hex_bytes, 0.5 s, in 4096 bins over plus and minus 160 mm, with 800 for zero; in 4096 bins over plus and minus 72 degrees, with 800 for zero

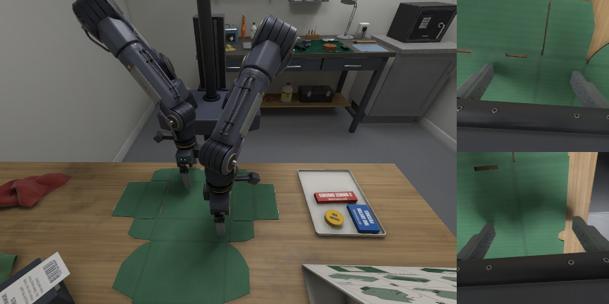R -146 529 507, 0 100 -4, 3 4 100, 110. L -31 534 344, 0 100 -1, -3 -1 -100, 110. Base. Camera 1422, -2 65 76, 100 2 0

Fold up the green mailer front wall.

7FB8107F98067FF8060007FB7F0908800800800001800800800
